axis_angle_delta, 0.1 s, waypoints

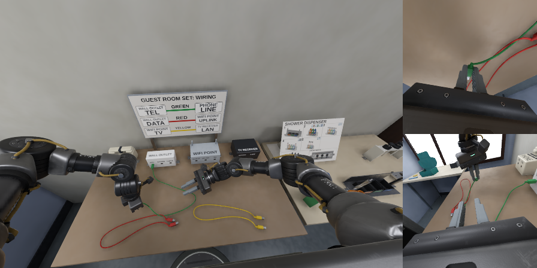R 416 43 966, -25 93 -26, 97 26 0, 23. L 390 276 923, 1 15 -99, -88 -47 -8, 12. Base. Camera 131 -9 1621, 71 -7 -70, -10 -99 0

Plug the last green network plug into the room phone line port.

right position: 0.1 0.0 0.0
left position: -0.2 -1.0 0.8; rotation: -0.26 -0.15 0.95 15.0; gripper: 0.0
base: 0.0 0.0 0.0
